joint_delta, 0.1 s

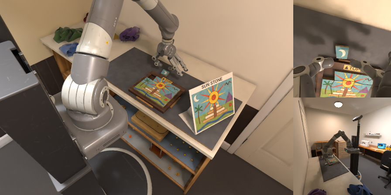R joints -36 46 -26 95 9 52 59, 623 162 868, 1 -4 -100, 32 -95 5, 41, tips 0 -33 158, 30 124 157, 0 31 160, -30 123 159. Torso joints 764. Base. Camera -64 -411 1570, 46 49 -74, 75 -66 3

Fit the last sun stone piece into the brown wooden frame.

R510531514499524464502499t500500500i500500500m500500499r500502498 B500500500
